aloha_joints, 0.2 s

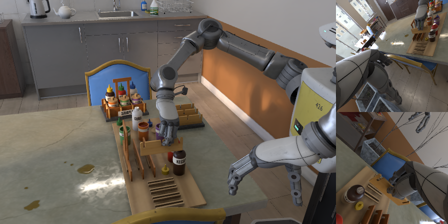R joints 105 54 -112 92 -21 37 93, 620 -28 189, 19 11 -98, -19 98 7, 0, tips 17 43 133, 25 58 135, 7 58 135, -11 47 60. L joints 21 86 27 130 104 -93 25, 453 401 350, 0 0 -100, -91 42 0, 104, tips 9 10 133, 25 -112 135, 7 -113 135, -11 -113 131. Torso joints 597. Base. Camera 694 829 763, -8 -88 -47, -100 8 1
[0.366, 1.506, 0.463, 2.266, 1.807, -1.620, 0.445, 1.00, 0.009, 0.010, 0.133, 0.025, -0.112, 0.135, 0.007, -0.113, 0.135, -0.011, -0.113, 0.131, 1.828, 0.936, -1.954, 1.600, -0.375, 0.646, 1.616, 0.00, 0.017, 0.043, 0.133, 0.025, 0.058, 0.135, 0.007, 0.058, 0.135, -0.011, 0.047, 0.060, 0.597, 0.000, 0.000, 0.000]

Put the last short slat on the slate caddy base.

[0.369, 1.507, 0.460, 2.266, 1.807, -1.619, 0.446, 1.00, 0.009, 0.010, 0.133, 0.025, -0.112, 0.135, 0.007, -0.113, 0.135, -0.011, -0.113, 0.131, 1.832, 1.043, -1.954, 1.641, -0.388, 0.704, 1.589, 0.00, 0.023, 0.091, 0.101, 0.020, 0.033, 0.121, 0.004, 0.033, 0.118, -0.011, 0.047, 0.060, 0.597, 0.000, 0.000, 0.000]
